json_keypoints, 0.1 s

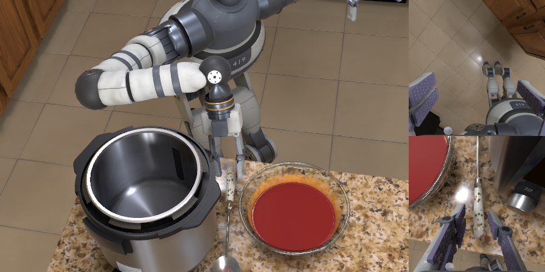R 433 -265 58, 40 -17 -90, -61 -79 -12, 38. L 344 220 214, 0 0 -100, 0 -100 0, 120. Camera 1164 -701 1200, -57 30 -77, 54 84 -8
{"right": {"points": [384.9, -244.6, 166.4, 450.4, -242.3, 61.8, 415.5, -287.6, 54.8]}, "left": {"points": [344.0, 220.5, 333.9, 344.2, 150.4, 214.0, 344.1, 290.4, 213.9]}}

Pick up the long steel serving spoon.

{"right": {"points": [386.6, -245.8, 161.4, 452.1, -242.9, 56.8, 417.6, -288.4, 49.8]}}
